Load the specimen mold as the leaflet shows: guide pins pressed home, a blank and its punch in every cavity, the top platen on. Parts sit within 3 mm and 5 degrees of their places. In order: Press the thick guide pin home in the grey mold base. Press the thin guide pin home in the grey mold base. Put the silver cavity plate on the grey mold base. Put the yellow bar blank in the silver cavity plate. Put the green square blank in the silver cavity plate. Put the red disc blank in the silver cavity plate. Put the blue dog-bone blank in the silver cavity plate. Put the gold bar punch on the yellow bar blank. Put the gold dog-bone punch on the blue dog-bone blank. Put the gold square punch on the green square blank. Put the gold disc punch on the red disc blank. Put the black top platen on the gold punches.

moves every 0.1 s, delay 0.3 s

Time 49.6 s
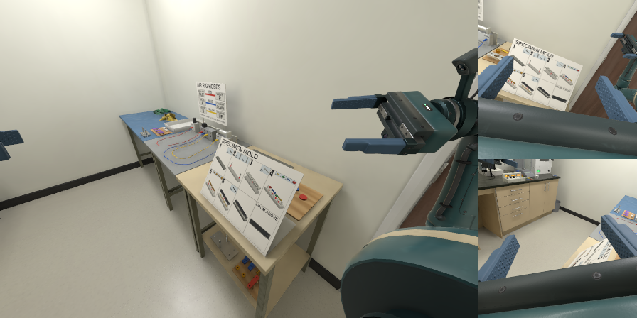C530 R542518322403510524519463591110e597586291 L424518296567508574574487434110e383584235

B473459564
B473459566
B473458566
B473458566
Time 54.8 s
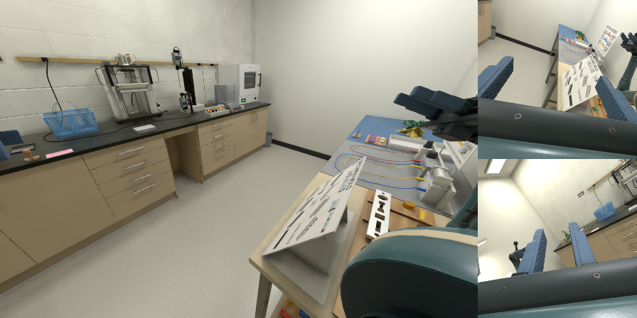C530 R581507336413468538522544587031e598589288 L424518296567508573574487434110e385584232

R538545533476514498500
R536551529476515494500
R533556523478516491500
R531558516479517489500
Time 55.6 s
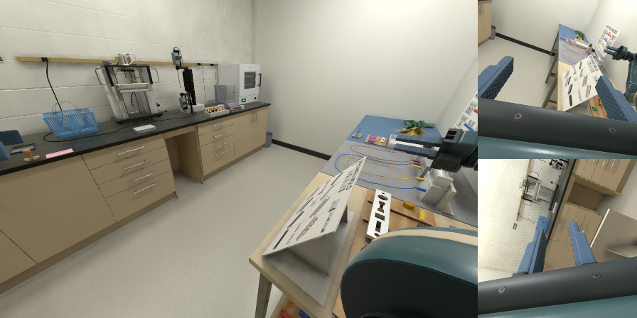C530 R615546361442514580551583523031e607585275 L424518296567508573574487434110e385584232

R517550467484511478500
R512547458485508477500
R505541450486503476500
R498535446488498476500
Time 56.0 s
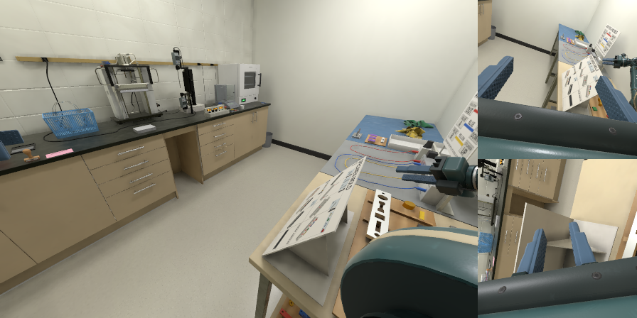C530 R626571354469549582575566488031e608587261 L424518296567508573574487434110e385584232

R492529445489493477500
R488524448490490480500
R486519454492488483500
R487515462493488486500
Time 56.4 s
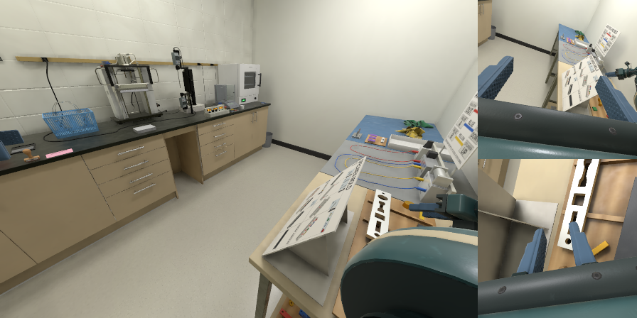C530 R627589331494570571592530477031e602591239 L424518296567508573574487434110e385584232

R490510474495491491500
R493506483497493494500e488501487
R496503492
hold
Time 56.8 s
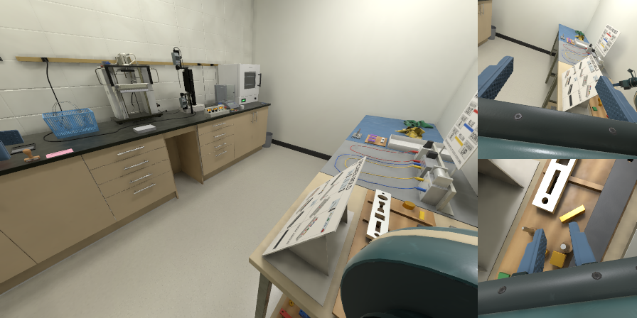C530 R622596313503578562599504491031e593591221 L424518296567508573574487434110e385584232

hold
R500500500
R500501500
R500509502
R500519504500499500500
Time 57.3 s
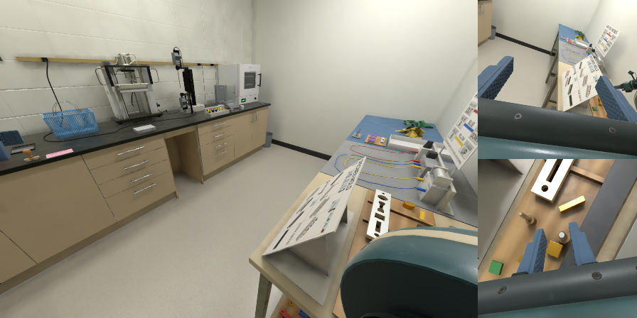C530 R621598309503579561600500495031e589591217 L424518296567508573574487434110e385584232

R500527506500499501500
R501531506499499501500
R501529504
R500525501
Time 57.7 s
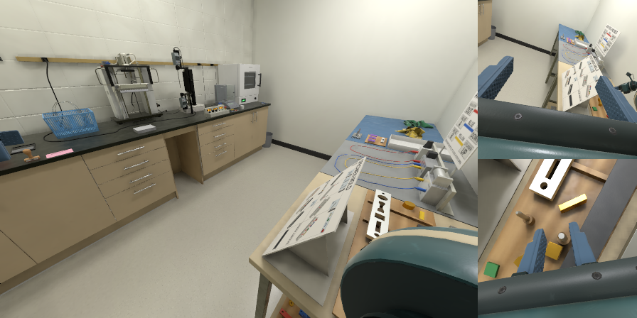C530 R621603311502579561600500496031e588593218 L424518296567508573574487434110e385584232

R499519500
R499513500
R500507500
hold
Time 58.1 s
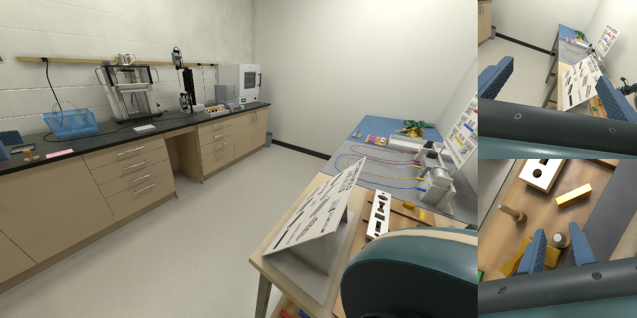C530 R621616312501580560600501497031e584596218 L424518296567508573574487434110e385584232

hold
hold
R500500500500500500476
hold
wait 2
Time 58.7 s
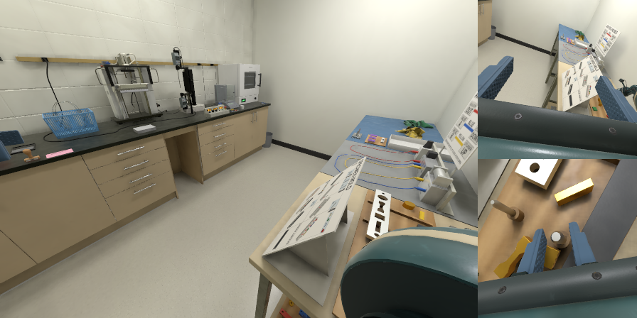C530 R621618312501580560600501497031e582597218 L424518296567508573574487434110e385584232

hold
hold
R500495500
R500488500
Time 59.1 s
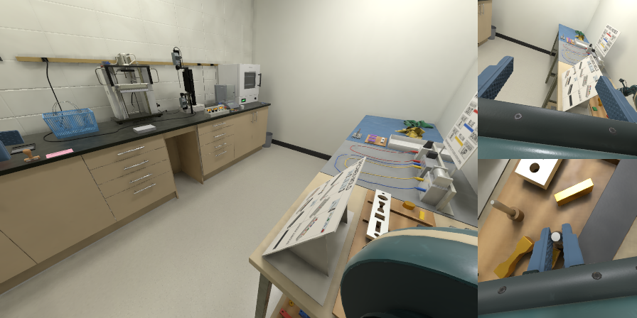C530 R621618312501580561600501497014e582597218 L424518296567508573574487434110e385584232

R501478499500501500500
R503468498500504500500e512494502
R513467492500510500500
R529473482500518500500
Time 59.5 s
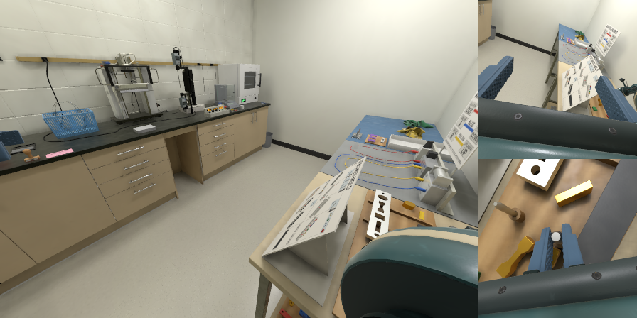C530 R621616312501580560600501497013e583597218 L424518296567508573574487434110e385584232

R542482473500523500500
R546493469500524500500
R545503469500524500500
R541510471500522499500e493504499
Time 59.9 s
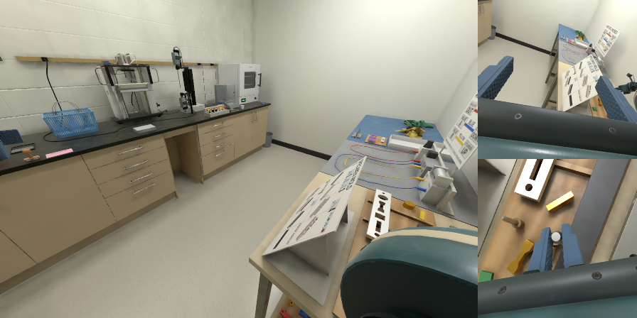C530 R628602308511580559598501481013e588593217 L424517296567508573574487434110e385584232

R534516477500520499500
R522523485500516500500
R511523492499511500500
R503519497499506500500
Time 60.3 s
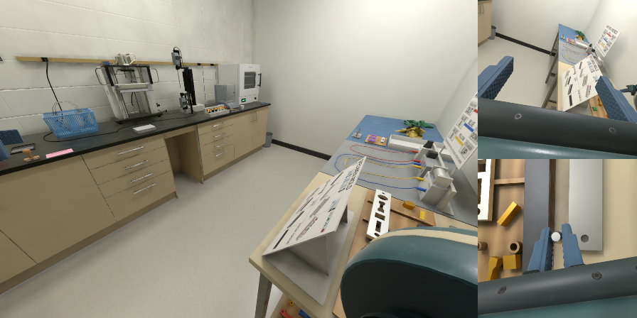C530 R648602295531580552585502448013e586592215 L424517296567508573574487434110e385584232

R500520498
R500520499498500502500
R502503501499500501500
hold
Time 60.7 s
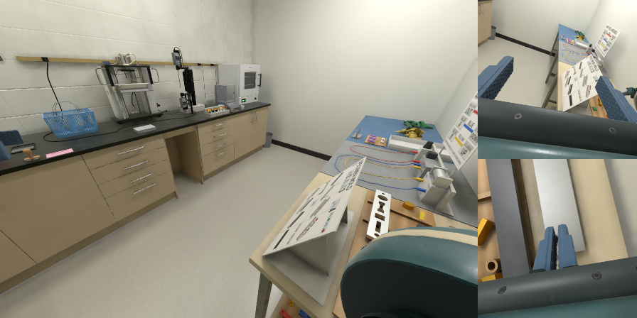C530 R655608291541578547575501433005e584596217 L424518296567507573574487434110e386584232

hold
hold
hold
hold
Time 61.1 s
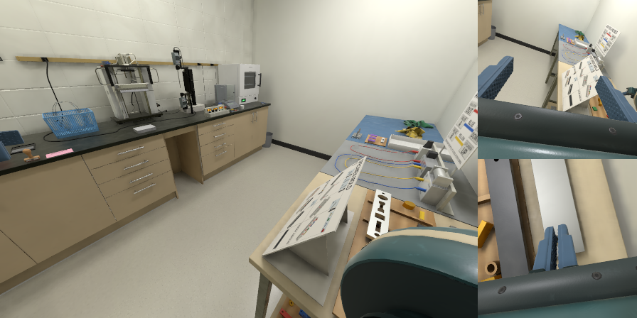C530 R655607291542578547574501433005e583595216 L424518296567508573574487434110e385584232

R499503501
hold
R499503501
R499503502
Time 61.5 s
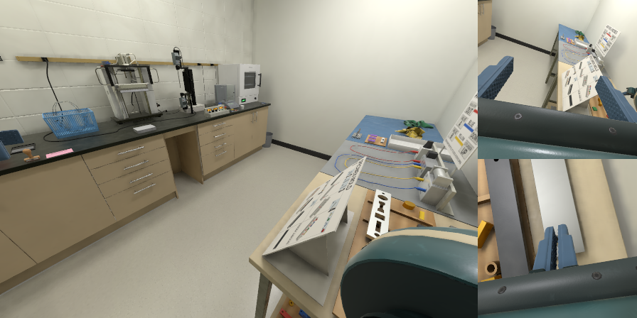C530 R655608291542578547574501433005e583595216 L424518296567508573574487434110e385584232

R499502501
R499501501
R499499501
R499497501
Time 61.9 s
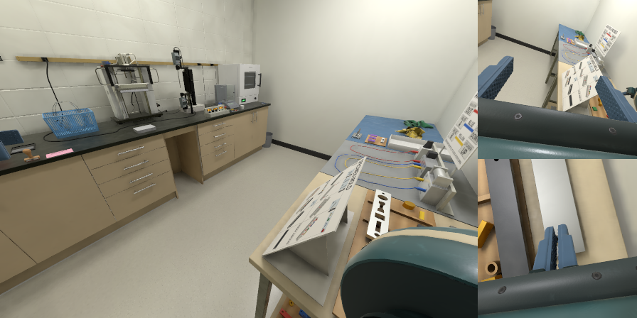C530 R655608291542578547574501433005e583595216 L424518296567508573574487434110e385584232

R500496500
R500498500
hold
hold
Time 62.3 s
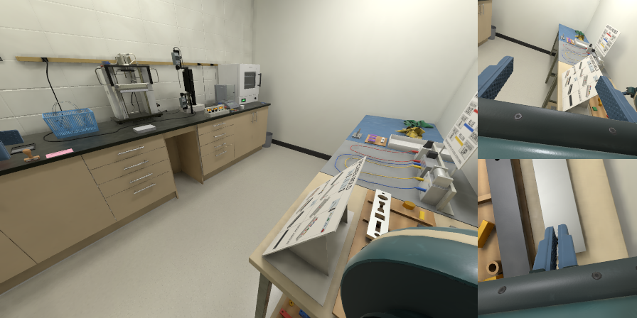C530 R654607291541578547574501433005e584595216 L424517296567508573574487434110e385584232

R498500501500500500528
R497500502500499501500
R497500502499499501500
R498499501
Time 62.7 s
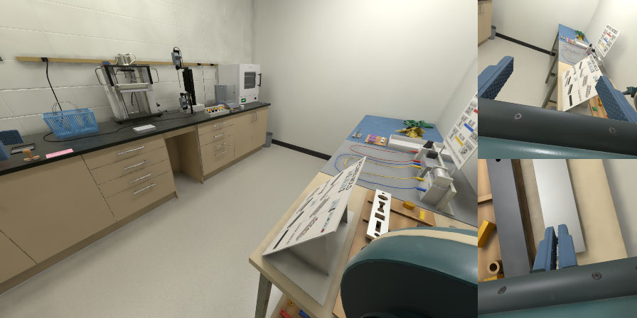C530 R654607291541578547574501433005e584595216 L424517296567508573574487434110e385584232

hold
R499501500500500501500
R500507500
R500513501
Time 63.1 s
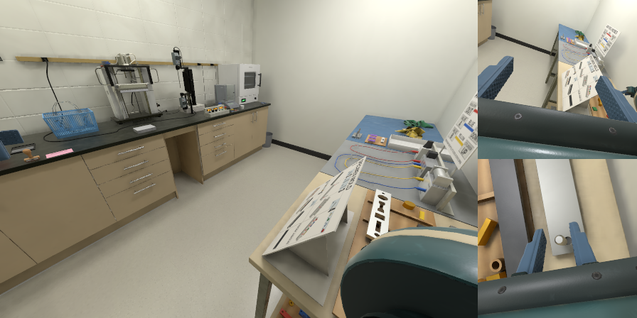C530 R653606292540579546575501434033e584595216 L424517296567508573574487434110e385584232

R500516500
R499516500
R500513500
R500510500
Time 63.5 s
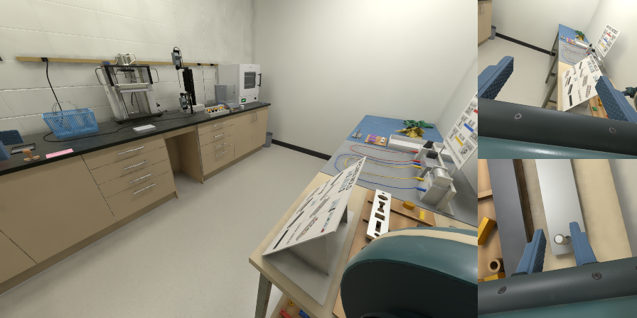C530 R653609292539579546575501434033e583595216 L424518296567508573574487434110e385584232

R500505500
hold
hold
R500500500500500500474
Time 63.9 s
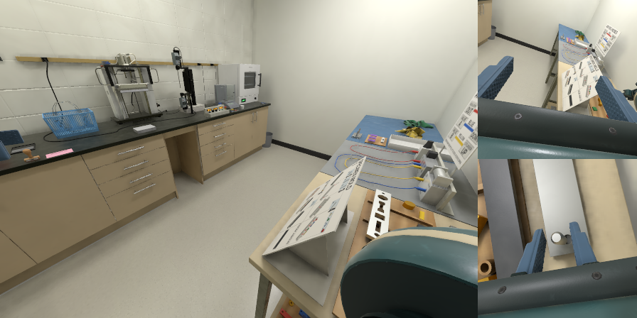C530 R653615292539580546575502434033e581597217 L424518296567508573574487434110e385584232

hold
hold
hold
hold
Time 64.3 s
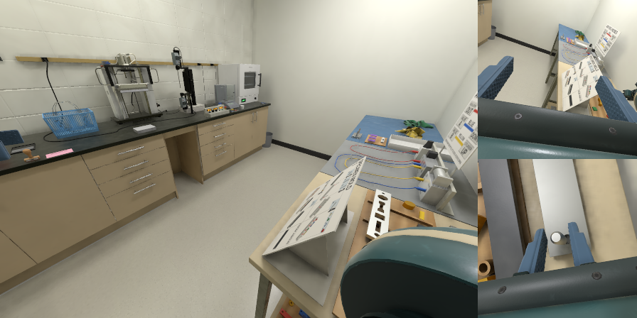C530 R653615292539579546575502434025e581597217 L424518296567508573574487434110e385584232

hold
R500499500
R500496500
R502494499
R505494497
